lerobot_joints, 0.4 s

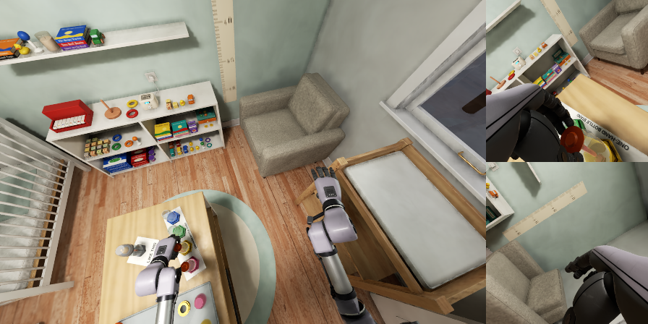R joints -25 12 128 -25 -43 17, 408 -369 1163, 42 -38 -82, 89 2 45, 96, tips 15 -12 123, 26 105 124, 5 106 125, -16 106 122, -40 102 103. L joints -29 6 108 6 -42 -2, 304 293 929, 0 1 -100, -100 6 0, 34, tips 15 -21 124, 23 -71 125, 5 -69 125, -12 -41 61, -27 -39 55. Torso joints 784. Base. Camera 224 -12 1800, 48 -9 -87, -19 -98 0
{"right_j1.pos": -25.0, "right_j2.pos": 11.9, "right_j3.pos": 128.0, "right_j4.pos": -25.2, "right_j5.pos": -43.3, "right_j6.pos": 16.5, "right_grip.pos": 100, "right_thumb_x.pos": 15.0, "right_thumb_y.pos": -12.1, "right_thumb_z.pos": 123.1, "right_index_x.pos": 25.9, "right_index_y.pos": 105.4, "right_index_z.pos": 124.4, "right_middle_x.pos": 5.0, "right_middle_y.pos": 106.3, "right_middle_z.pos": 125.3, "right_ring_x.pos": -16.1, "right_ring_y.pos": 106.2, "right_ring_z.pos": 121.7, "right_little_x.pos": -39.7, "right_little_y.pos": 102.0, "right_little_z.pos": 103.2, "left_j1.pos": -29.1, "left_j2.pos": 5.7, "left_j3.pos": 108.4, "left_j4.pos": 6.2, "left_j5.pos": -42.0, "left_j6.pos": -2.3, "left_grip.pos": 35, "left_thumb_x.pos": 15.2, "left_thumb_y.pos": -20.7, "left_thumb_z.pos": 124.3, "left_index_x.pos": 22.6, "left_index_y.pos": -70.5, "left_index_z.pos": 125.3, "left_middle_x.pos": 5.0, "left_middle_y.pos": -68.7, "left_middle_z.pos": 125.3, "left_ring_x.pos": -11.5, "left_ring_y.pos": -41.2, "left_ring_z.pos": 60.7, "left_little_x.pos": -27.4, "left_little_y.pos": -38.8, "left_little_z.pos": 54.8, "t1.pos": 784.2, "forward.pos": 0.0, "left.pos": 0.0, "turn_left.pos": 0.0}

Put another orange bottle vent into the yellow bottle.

{"right_j1.pos": -25.0, "right_j2.pos": 11.9, "right_j3.pos": 128.0, "right_j4.pos": -25.2, "right_j5.pos": -43.3, "right_j6.pos": 16.5, "right_grip.pos": 100, "right_thumb_x.pos": 15.0, "right_thumb_y.pos": -12.0, "right_thumb_z.pos": 123.1, "right_index_x.pos": 25.9, "right_index_y.pos": 105.4, "right_index_z.pos": 124.4, "right_middle_x.pos": 5.0, "right_middle_y.pos": 106.3, "right_middle_z.pos": 125.3, "right_ring_x.pos": -16.1, "right_ring_y.pos": 106.2, "right_ring_z.pos": 121.8, "right_little_x.pos": -39.7, "right_little_y.pos": 102.0, "right_little_z.pos": 103.2, "left_j1.pos": -29.0, "left_j2.pos": 5.7, "left_j3.pos": 108.2, "left_j4.pos": 6.2, "left_j5.pos": -42.1, "left_j6.pos": -2.3, "left_grip.pos": 39, "left_thumb_x.pos": 15.1, "left_thumb_y.pos": -19.0, "left_thumb_z.pos": 124.3, "left_index_x.pos": 22.6, "left_index_y.pos": -72.6, "left_index_z.pos": 125.3, "left_middle_x.pos": 5.0, "left_middle_y.pos": -69.8, "left_middle_z.pos": 125.2, "left_ring_x.pos": -11.4, "left_ring_y.pos": -40.8, "left_ring_z.pos": 61.0, "left_little_x.pos": -27.2, "left_little_y.pos": -38.9, "left_little_z.pos": 54.7, "t1.pos": 784.1, "forward.pos": 0.0, "left.pos": 0.0, "turn_left.pos": 0.0}
